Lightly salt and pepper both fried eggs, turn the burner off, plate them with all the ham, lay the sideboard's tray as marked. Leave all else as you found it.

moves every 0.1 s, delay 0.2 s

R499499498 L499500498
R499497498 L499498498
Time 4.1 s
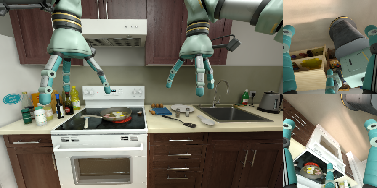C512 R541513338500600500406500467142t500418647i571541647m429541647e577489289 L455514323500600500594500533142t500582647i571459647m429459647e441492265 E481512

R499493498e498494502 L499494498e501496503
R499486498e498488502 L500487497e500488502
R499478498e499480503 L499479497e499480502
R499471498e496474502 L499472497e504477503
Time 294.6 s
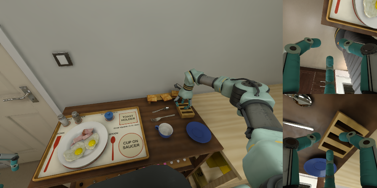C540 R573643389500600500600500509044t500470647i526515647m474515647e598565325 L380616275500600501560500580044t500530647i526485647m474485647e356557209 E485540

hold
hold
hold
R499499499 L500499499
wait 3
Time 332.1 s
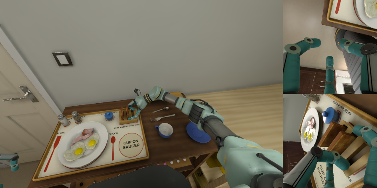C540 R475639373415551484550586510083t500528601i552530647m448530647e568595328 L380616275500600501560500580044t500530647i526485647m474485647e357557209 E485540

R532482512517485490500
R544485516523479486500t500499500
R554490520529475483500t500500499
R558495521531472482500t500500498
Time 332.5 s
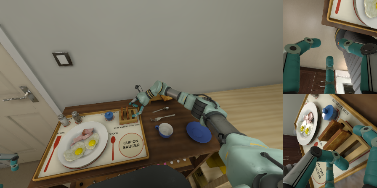C540 R482635376421559482554580526082t500527601i552530647m448530647e570589330 L380616275500600501560500580044t500530647i526485647m474485647e357557209 E485540

R561498522533471481500
R561500521533470480500
R562501521533471480500
R561501521533471480500t500501501
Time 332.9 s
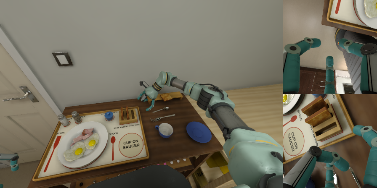C540 R502634384441579486553551568082t500527599i552530647m448530647e573577333 L380616275500600501560500580044t500530647i526485647m474485647e356557209 E485540

R561502521533471480500t500501502
R561502521533471480500t500501502
R561503520533471480500
R561504520532471481500t500499499
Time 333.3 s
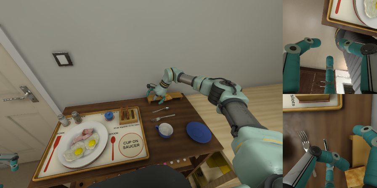C540 R522636392463593503531509594083t500528601i552530647m448530647e582569332 L380616275500600501560500580044t500530647i526485647m474485647e356557209 E485540

R560506519532471481500t500499500
R558509519530473482500t500499499
R549514515526477485500t500500499
R539516512521482488500
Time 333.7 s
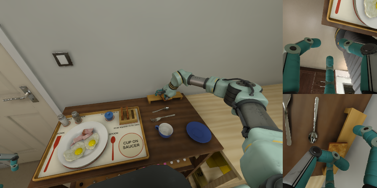C540 R541637399477594526501474596082t500528601i552530647m448530647e594566327 L380616275500600501560500580044t500530647i526485647m474485647e356557209 E485540

R524516507514488492500t500501500
R513512504
R505507501t500499500
Rt500499500
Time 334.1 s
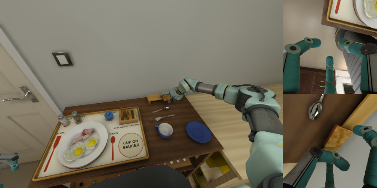C540 R555643405483587546472451582083t500528600i552530647m448530647e602569322 L380616276500600501560500580044t500530647i526485647m474485647e356557209 E485540

hold
R500499498500500500500t500499499
Rt500500499
Rt500500498
hold
Rt500501500
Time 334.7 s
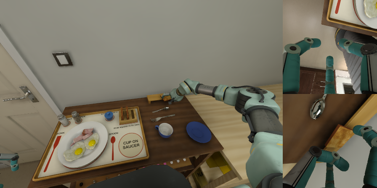C540 R556644405483587547471450581082t500527599i552530647m448530647e603570321 L380616276500600501560500580044t500530647i526485647m474485647e356557209 E485540

Rt500501501
Rt500501502
Rt500500502
Rt500500503
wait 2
Rt500500498
R499500500t500500499
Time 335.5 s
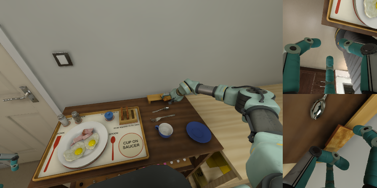C540 R556644405483587547471450582083t500528602i552530647m448530647e603570321 L380616276500600501560500580044t500530647i526485647m474485647e356557209 E485540

R498503501t500500499
R498509504t500500499
R497515507t500499500
R497518509500501500500
R497517509
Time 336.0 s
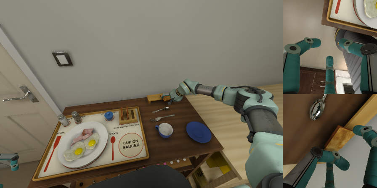C540 R555646406483587547471450582083t500528601i552530647m448530647e602571322 L380616276500600501560500580044t500530647i526485647m474485647e356557209 E485540

R498514508t500499500
R500509505t500500499
R500504502501500500500
Rt500500498
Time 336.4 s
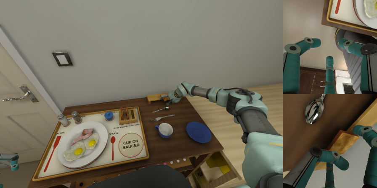C540 R554652409484587547472450582082t500527601i552530647m448530647e597575324 L380616276500600500560500580044t500530647i526485647m474485647e356557209 E485540

Rt500500498
hold
R501499499t500501500
Rt500501501
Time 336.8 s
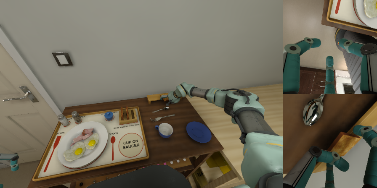C540 R554653410484586548472450582082t500527599i552530647m448530647e596576324 L380616275500600501560500580044t500530647i526485647m474485647e356557209 E485540

Rt500501502i494497500m506497500
Rt500501502
Rt500500503i494497500m506497500
Rt500500502i494496500m506497500
Rt500499499i494497500m506497500
Rt500500499i495497500m505497500
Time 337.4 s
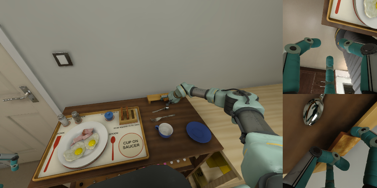C540 R554653410484586548472450582075t500528601i547527647m453527647e596576324 L380616275500600501560500580044t500530647i526485647m474485647e356557209 E485540

Rt500500499i494497500m506497500
Ri494497500
Ri493498500m507497500
Rt500500501i492499499
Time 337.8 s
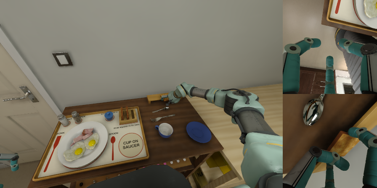C540 R554653410484586548472450582070t500528601i544524647m456525647e596576324 L380616275500600501560500580044t500530647i526485647m474485647e356557209 E485540

Rt500500502i492500500m507499500
Ri492501499m508499499
hold
hold
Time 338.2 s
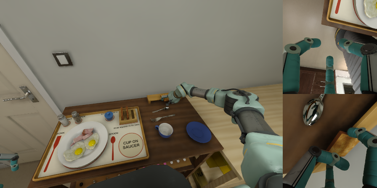C540 R554653410484586548472450582068t500528602i542523647m457524647e596576324 L380616275500600501560500580044t500530647i526485647m474485647e356557209 E485540

hold
R500495499
R500490498
R496481497497503502500
